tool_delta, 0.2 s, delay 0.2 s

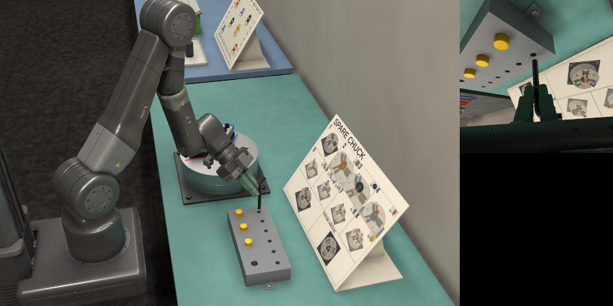R 71 932 1107, 62 71 -34, 49 0 87, 8. Base. Camera 1051, 0 59 81, 100 0 0

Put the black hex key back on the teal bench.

R467550431494507516492 B500500500
